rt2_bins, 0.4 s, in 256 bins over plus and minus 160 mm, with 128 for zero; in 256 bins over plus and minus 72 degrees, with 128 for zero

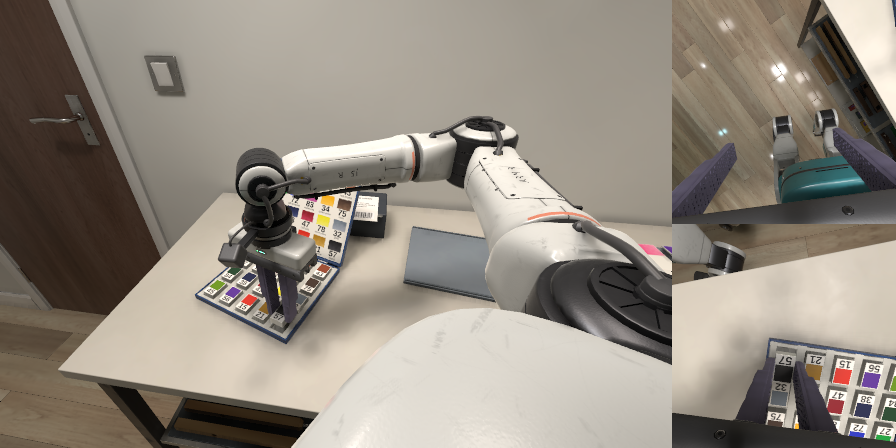R 401 -307 45, 0 0 -100, 99 13 0, 25. L 288 100 318, 0 0 -100, 0 -100 0, 128. Base. Head -55 35. Camera 120 -72 477, 47 -67 -57, -82 -57 0

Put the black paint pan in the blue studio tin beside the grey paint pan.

0 128 129 115 128 128 128 215 128 128 128 128 128 128 0 128 128 128 128 128
